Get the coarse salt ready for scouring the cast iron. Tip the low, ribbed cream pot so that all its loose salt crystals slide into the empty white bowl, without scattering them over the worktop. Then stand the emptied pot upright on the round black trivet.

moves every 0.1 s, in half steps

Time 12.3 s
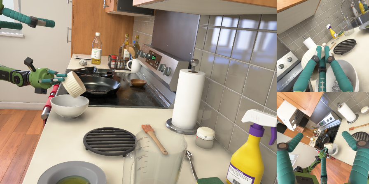C517 R450499375550509586579536450102e390547291 L437558463587480455457516411010e324566517

hold
L506494499493500505500
L515488497485504511500
L530480494470508527500
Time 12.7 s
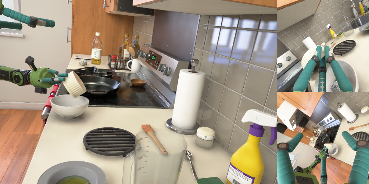C517 R450499375550509586579536450102e390547291 L439557462587481455456511411010e325566517

L545474491459512541500
L560472485449514553500
L567472479445514560500
L573478474444514564500
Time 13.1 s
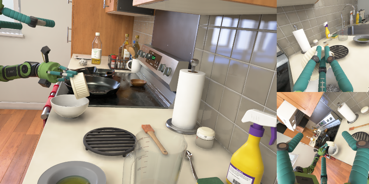C517 R450499375550509586579536450102e390547291 L448553460587494452452473416010e334573514

L577482471446512567500e627568444
L582490469448508569500e643550449
L584496466449506571500e652530455
L587504462451502572500e654514453
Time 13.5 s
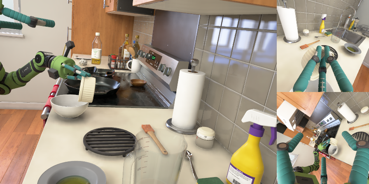C517 R450499375550509586579536450102e390547291 L461552455584512446466435432010e355583506

L588510458455500575500
L589518454457496575500
L587524452460492578500
L585534450462488578500
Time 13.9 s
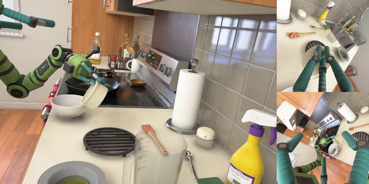C517 R450499375550509586579536450102e390547291 L475555448575532443499413451010e378582498

L584540447466486581500
L582550445469482582500
L579556442473480582500
L573568439478474581500
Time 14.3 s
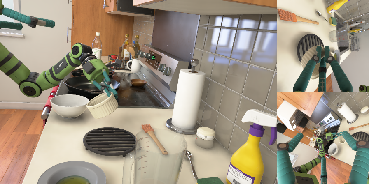C517 R450499375550509586579536450102e390547291 L487562441563551441537414466010e397575488

L569576440482472580500
L556584444488472571500
L546584454493474558500
L529578467497482538500
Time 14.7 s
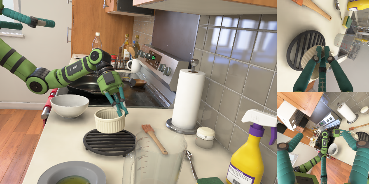C517 R450499374550509586579536450102e390547291 L498576431546570445575436481010e410567478

L518566479
L508548489
L503532495
L500516498
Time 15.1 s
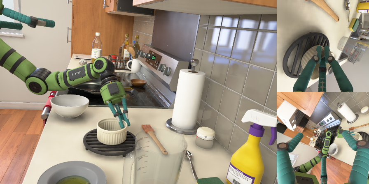C517 R450499375550509586579536450102e390547291 L500583429544572446579440484010e411566474

hold
hold
hold
L500504500500500500535
hold
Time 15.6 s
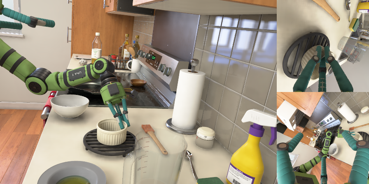C517 R450499375550509586579536450102e390547291 L500584429543572445579441484010e411566474

hold
hold
hold
hold
L500494502
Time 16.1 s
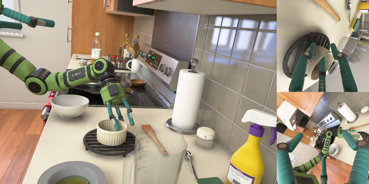C517 R450499375550508586579536450102e390547291 L500584429543572446579441484045e411566474

L497484505
L494462511
L490436518
L485414526500500500540e513478515
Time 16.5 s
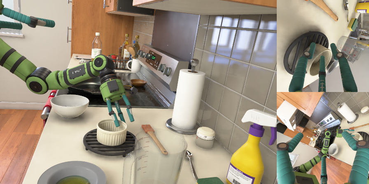C517 R450499375550508586579536450102e390547291 L499580430543572446579440484045e411565475

L482400529502500500540
L480394531500500500540
L482396531500500500540
L484410531500500500524
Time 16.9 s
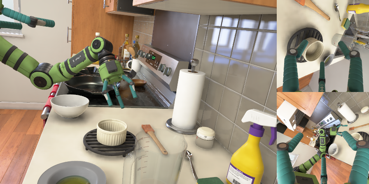C517 R450499375550508586579536451102e390547291 L496566434544572446579440484085e414561478

L487432526
L490456518
hold
hold
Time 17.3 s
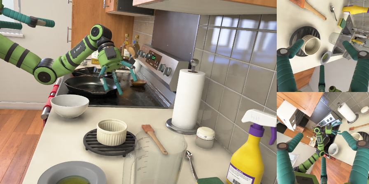C517 R450499375550508586579536450102e390547291 L494554438544572446579440484102e416557481

hold
hold
hold
hold
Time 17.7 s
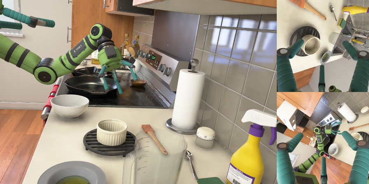C517 R450499375550508586579536450102e390547291 L494554438544572446579440484102e416557481

hold
hold
hold
hold
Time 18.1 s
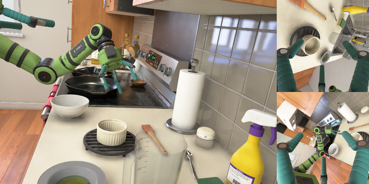C517 R450499375550509586579536450102e390547291 L494554438544572446579440484102e416557481

done
